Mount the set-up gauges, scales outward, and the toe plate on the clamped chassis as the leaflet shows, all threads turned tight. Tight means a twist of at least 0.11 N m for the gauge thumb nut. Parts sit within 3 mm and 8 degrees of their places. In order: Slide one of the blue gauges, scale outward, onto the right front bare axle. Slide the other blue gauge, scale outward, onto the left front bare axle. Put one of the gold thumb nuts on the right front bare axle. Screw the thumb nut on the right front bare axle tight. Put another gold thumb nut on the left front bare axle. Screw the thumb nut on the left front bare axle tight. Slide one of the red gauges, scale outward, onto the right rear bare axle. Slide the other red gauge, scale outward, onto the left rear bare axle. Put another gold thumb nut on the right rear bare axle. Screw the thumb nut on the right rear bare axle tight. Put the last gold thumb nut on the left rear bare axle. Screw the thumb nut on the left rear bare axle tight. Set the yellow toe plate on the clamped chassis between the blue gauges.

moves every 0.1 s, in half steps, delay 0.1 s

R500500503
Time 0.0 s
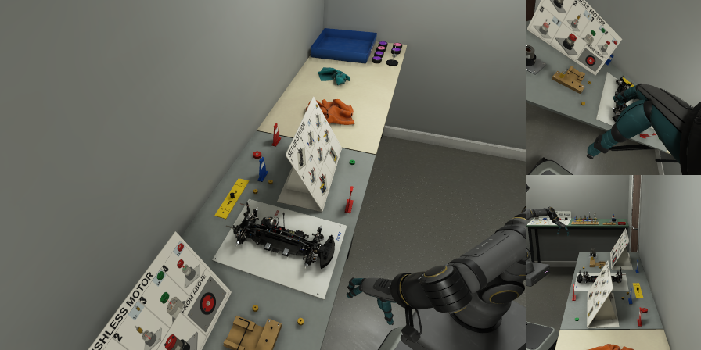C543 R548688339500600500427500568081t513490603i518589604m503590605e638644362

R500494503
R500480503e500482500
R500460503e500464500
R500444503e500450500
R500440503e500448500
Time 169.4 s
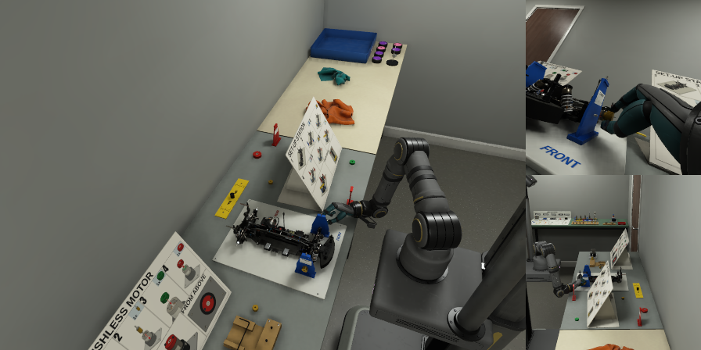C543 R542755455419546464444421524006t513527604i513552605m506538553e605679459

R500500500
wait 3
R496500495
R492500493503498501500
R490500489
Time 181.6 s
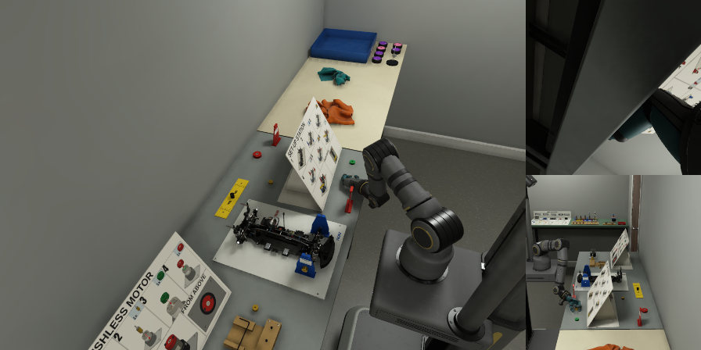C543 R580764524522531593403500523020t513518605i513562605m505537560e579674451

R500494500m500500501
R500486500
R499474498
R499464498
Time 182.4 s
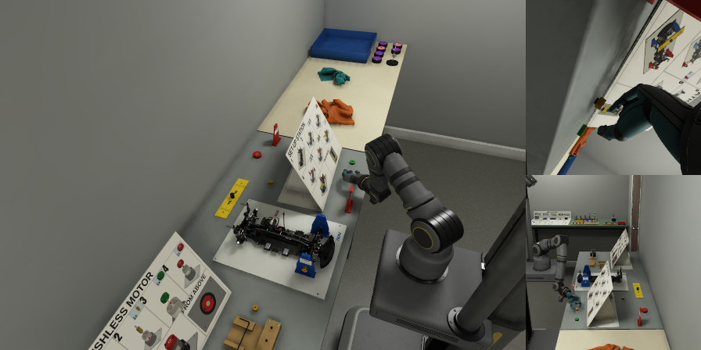C543 R580756524522531593403500523019t513518605i513561605m505537562e579667448

hold
hold
hold
hold
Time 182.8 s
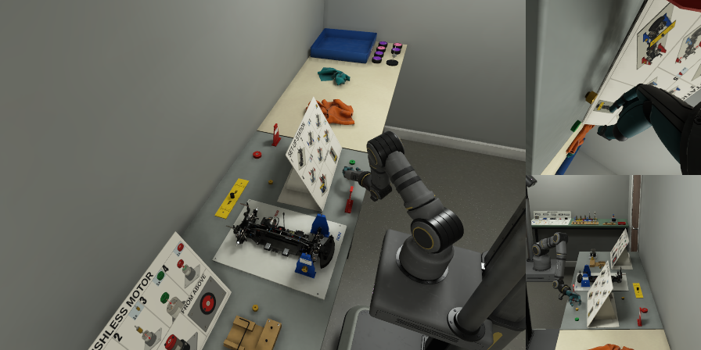C543 R580753524522531593403500523019t513518605i513561605m505537562e580664447

R497494495490500502500t500499500i500501500
R493488490477500507500
R490482483463500511500
R486482480455500512500
R489482481456500510500
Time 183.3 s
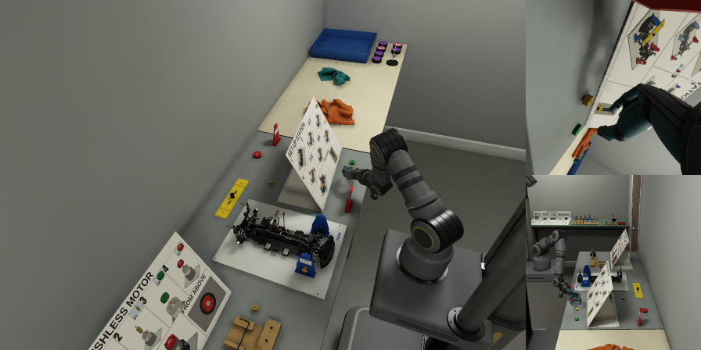C543 R579752522521542588403500523020t513517605i513562606m505537562e581659444

R491484485462500509500
R496490491476500505500
hold
hold
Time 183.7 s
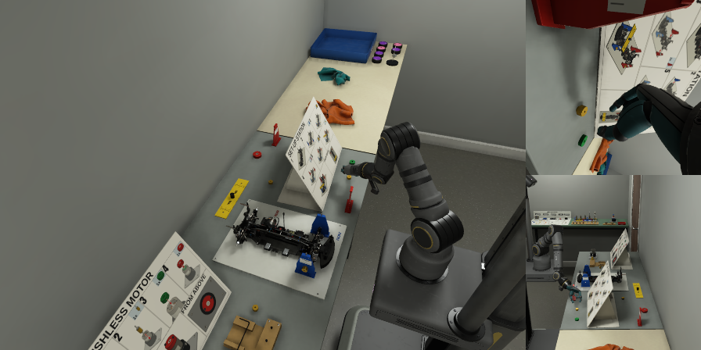C543 R577750518518563575403500523020t513517605i513562606m505537562e586651440

hold
R498506501
R501514502
R501524502
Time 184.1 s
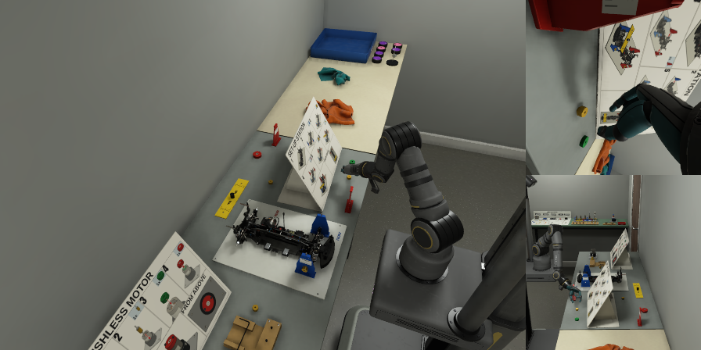C543 R577750518518564575403500523020t513517605i513562606m505537562e586651440

R502532504
R500538504
R501538506
R501536506
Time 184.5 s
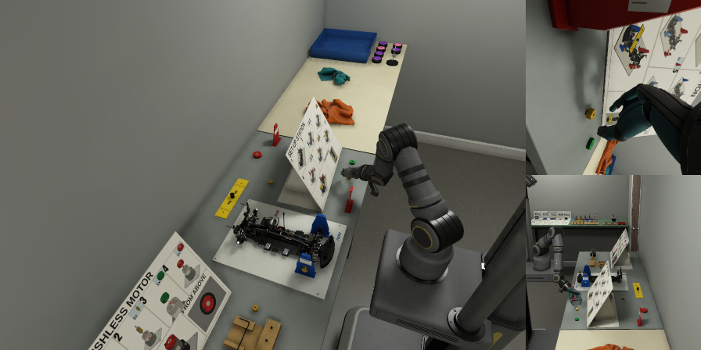C543 R577756519518564575403500523020t513517605i513562606m505537562e585656444

R501534506
R500528504
R499520503
R501510502
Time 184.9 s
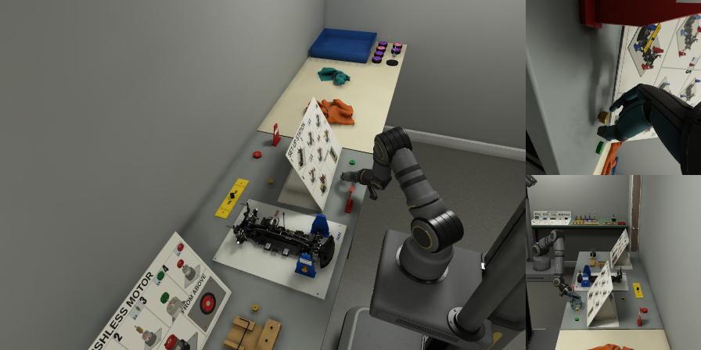C543 R577762520517564575403500523020t513517605i513562606m505537562e584661447

hold
hold
Rt500504500i499497500
Rt500506500i499495500
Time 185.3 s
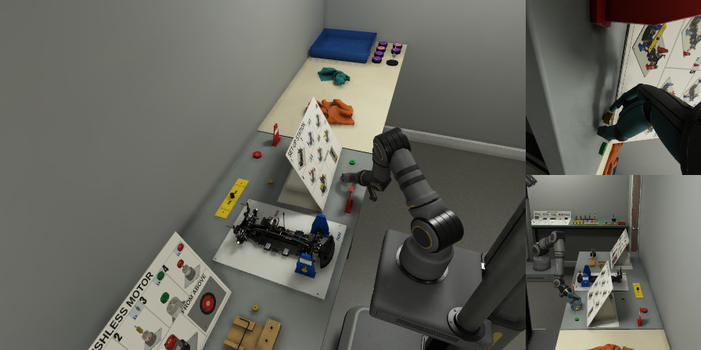C543 R578763520517564575403500523019t513517605i513561606m505537562e584661447

Rt500506500i500494500
Rt500506500i500494500
Rt500505500i500494500
Rt500505500i500494500
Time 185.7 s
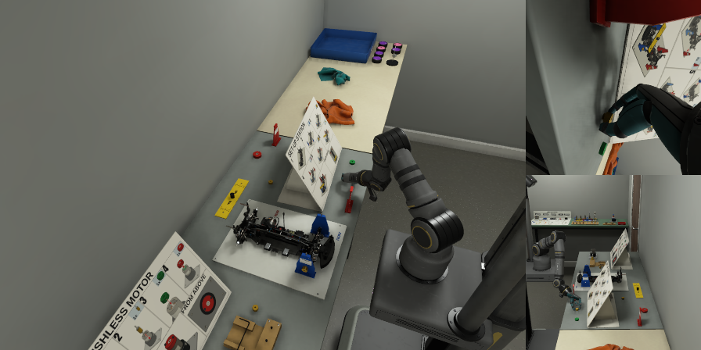C543 R578763520517564575403500523010t513524605i513555606m505537562e584661447

hold
Rt500505498i501494498m500500499
Rt501510497i502490497m500500497
Rt501514495i502487495
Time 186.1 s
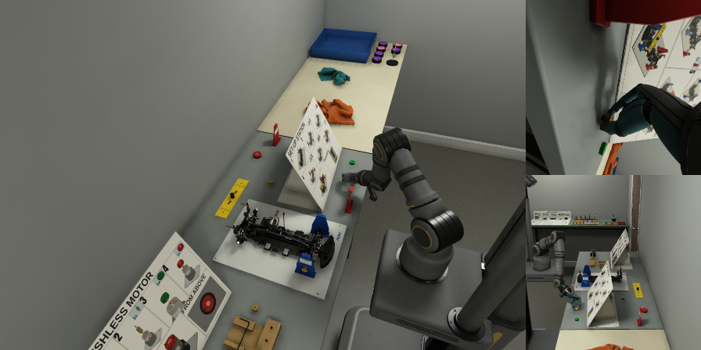C543 R578763520517564575403500523007t513525605i513552606m505537561e584661447

R498498501i502488496m500500497
R498492501t501514496i502487496m500500497
R498482501
R500468500m500500497
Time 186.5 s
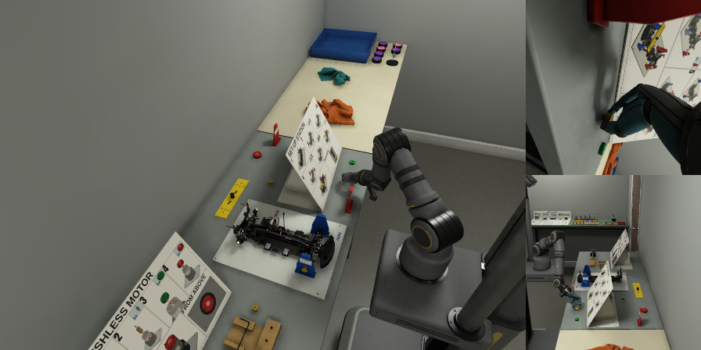C543 R578762520518564575403500523006t513527604i513553606m505537558e584660447

R499458498
R500458500
R500468500m500500498
hold
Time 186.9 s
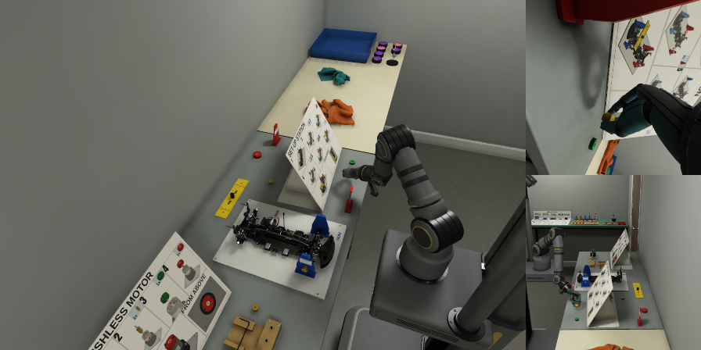C543 R578756520518564575403500523006t513527605i513553606m505537556e585656444

R498492501
Rm500501498
hold
hold
R496488491496496506500
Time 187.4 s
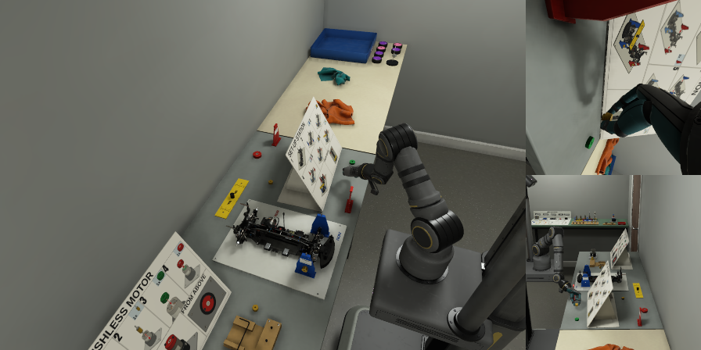C543 R578754520518564575403500523006t513527605i513553606m505538553e585655443

R491472480491492513500
R483444464482486528500
R477422451476480538500
R473408442471474547500
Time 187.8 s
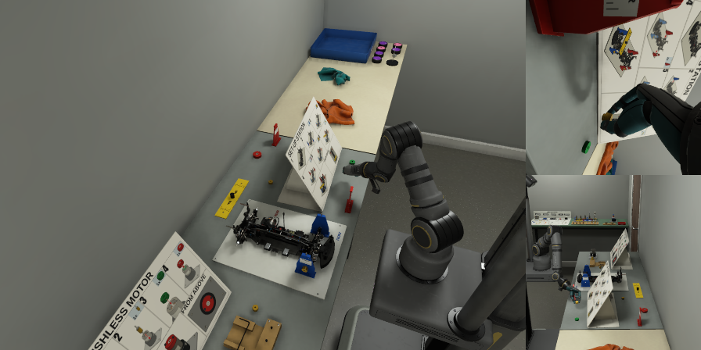C543 R575748516506570571402491518006t513527605i513553606m505538553e591648439

R471404438467472548500
R468410436466472549500
R466418432466472549500
R459442422465472547500
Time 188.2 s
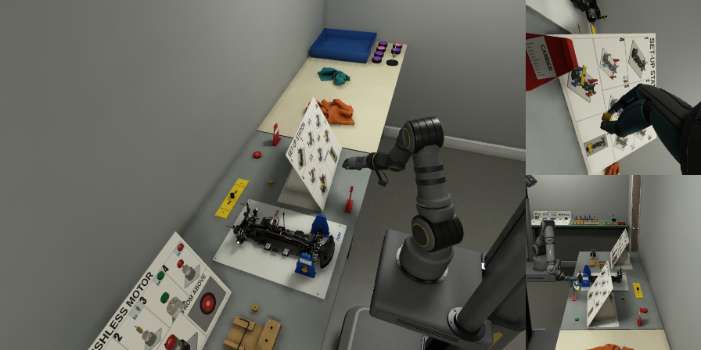C543 R569732505474579555407465506006t513527605i513553606m505538553e599641432

R454466411462472546500
R449486405459472544500
R445498402455470541500
R445512404454470539500
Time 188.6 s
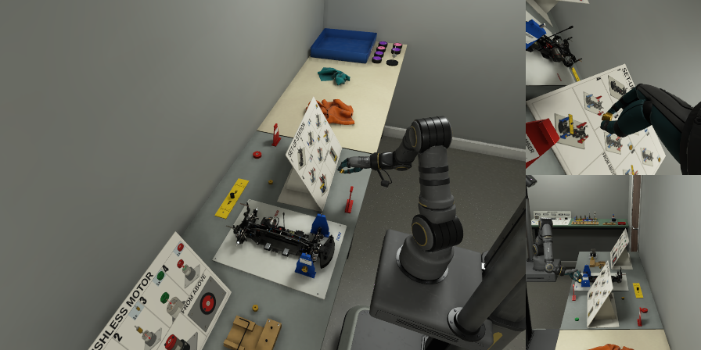C543 R561726490448578534417444503006t513527605i513553606m505538553e600640431

R446526408452472535500
R451548415452472534500
R455566422450472530500
R457578427452474529500
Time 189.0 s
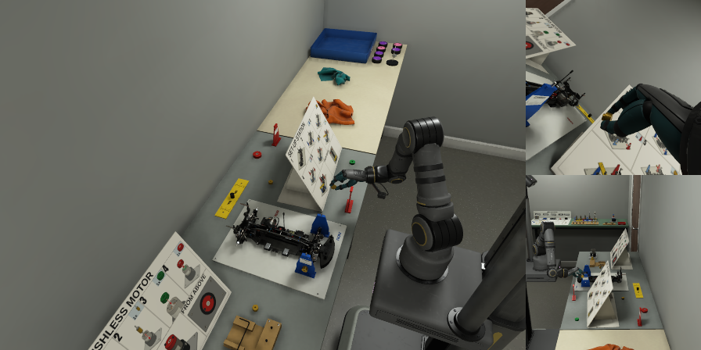C543 R551730472428569501431428508006t513527605i513553606m505538553e598646439

R458580434453474526500
R465576444462480522500
R473570455470484516500
R483562468483490510500
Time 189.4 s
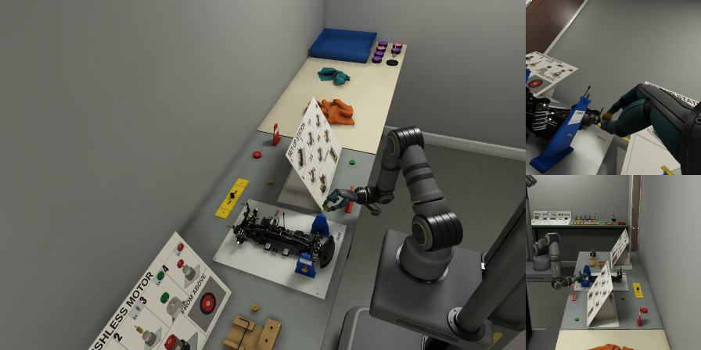C543 R543745458419551469442421521006t513527605i513553606m505538553e594669454

R491554480
R495540489t502513496i502486495
R497528495
hold
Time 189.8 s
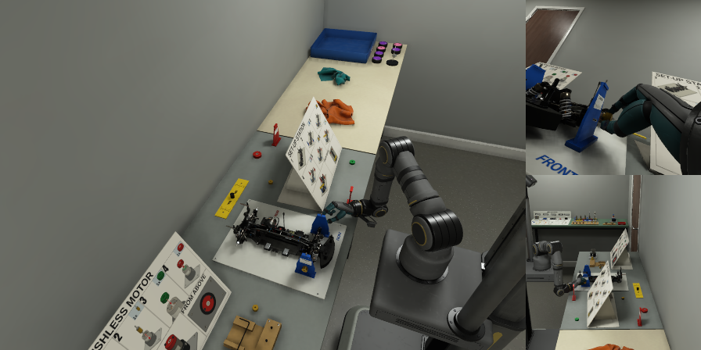C543 R541754454419546464444420523006t513527605i513552606m505538553e592678457

hold
hold
hold
R498500496499500498500
R497498493501500497500
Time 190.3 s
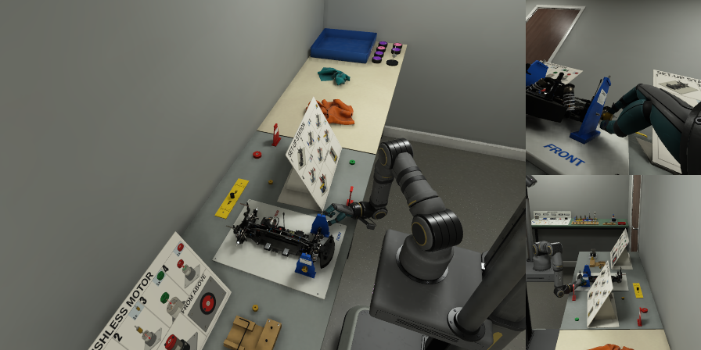C543 R541755454419546464444420523006t513526605i513552606m505538553e592678457

R496498491
R497498493
hold
R501500497
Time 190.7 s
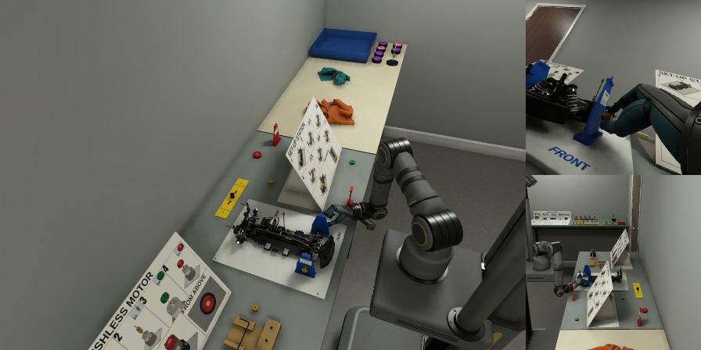C543 R541755453419547464443421523006t513526605i513552606m505538553e592677457

R501500497
hold
R496498500
R492498502
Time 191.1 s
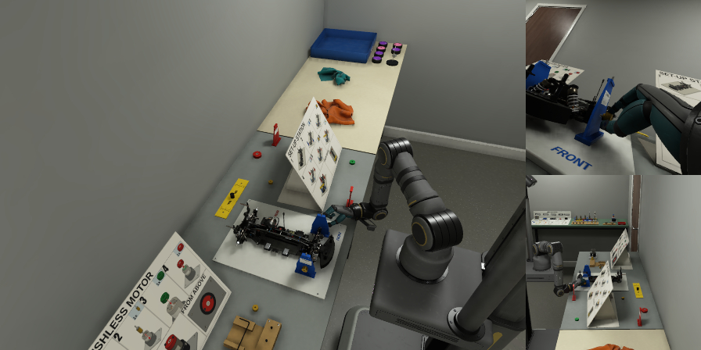C543 R541755453419547464443421523006t513526605i513552606m505538553e592677457

hold
R497500499
R501500497
R505500496
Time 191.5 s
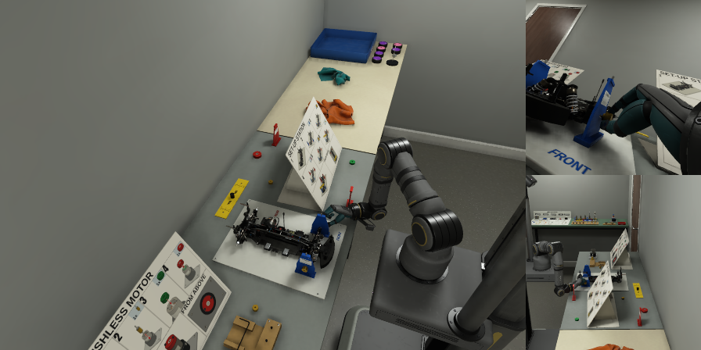C543 R540755453419547464443421523006t513526605i513552606m505538553e592677457

hold
R502500499
hold
R497500499t500510497i502488496
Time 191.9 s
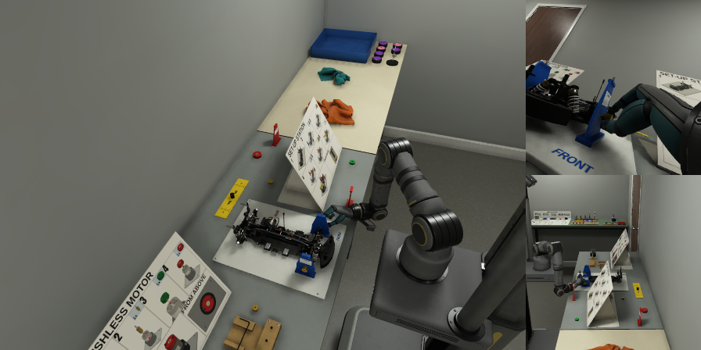C543 R541755452419547464444421523006t514527604i513552606m505538553e592677457

Rt500509498i502489497
Rt500510497i502488496
R498502501t500512497i502487496
Rt500512496i502486495
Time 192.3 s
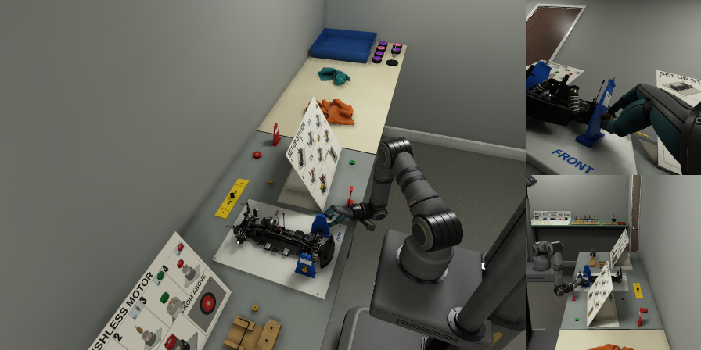C543 R541754452419547464443421523006t514527605i513552606m505538553e592677457

hold
hold
hold
R497500499
R496500497497500495500
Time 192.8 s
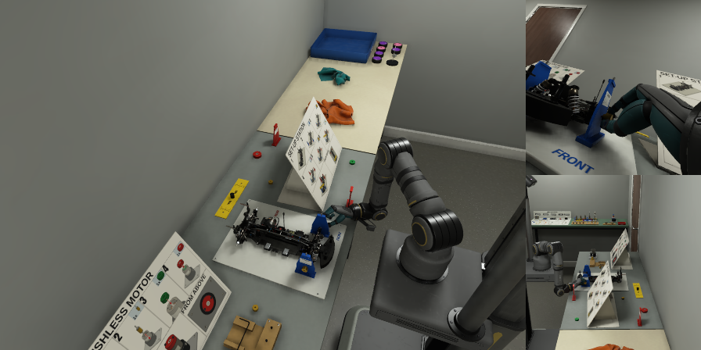C543 R541755452419547464443421523006t514527604i513553605m505538553e592677457

R496500495495500489500
R495498498490502478500
R494498501487502467500
R492496502480500452500
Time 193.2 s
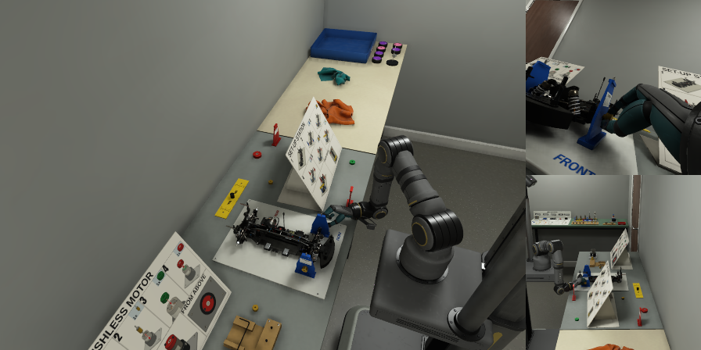C543 R540754452423552463437427526006t513527604i513553605m505538553e591674456

R490494502477500440500
R488494503472500429500
R487496506468500422500
R485496507466500417500
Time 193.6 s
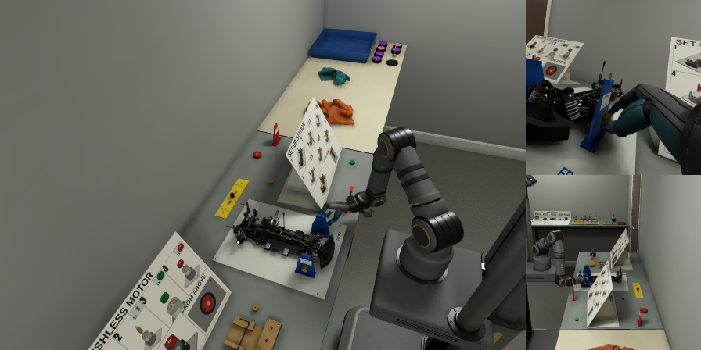C543 R540754452446570453416459535006t513527604i513552605m505538553e587660448

R485498507463500411500
R485500507464500409500
R485504505464500409500
R486504504466500412500
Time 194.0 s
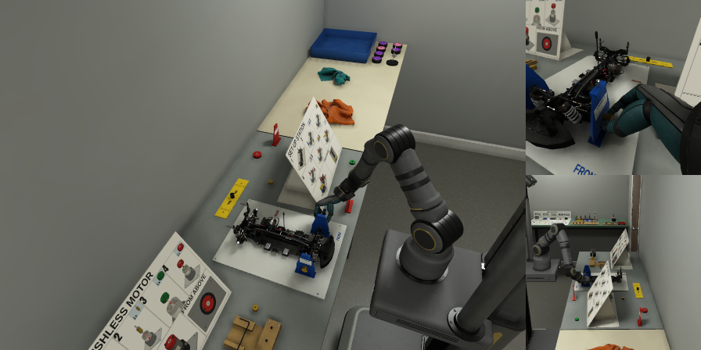C543 R539754452488575436408516537006t513527604i513552605m505538553e580650435

R487506501467502416500
R489508501470502421500
R492508502473502429500
R494506501477500440500
